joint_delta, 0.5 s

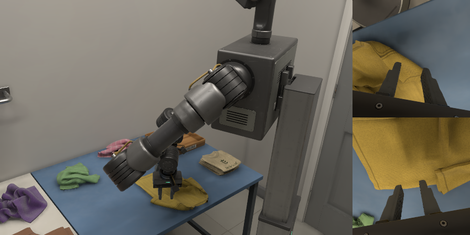R joints 39 2 -73 82 -74 -62 78, 410 40 884, 22 12 -97, -91 37 -17, 29. L joints 41 34 -89 117 -65 -52 101, 307 153 885, 13 -17 -98, 81 58 1, 36. Torso joints 944. Base. Camera -244 1152 1755, 42 -81 -41, -88 -48 4

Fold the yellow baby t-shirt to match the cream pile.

R560467521332556605380500 L564438479412436578710500 B500500500
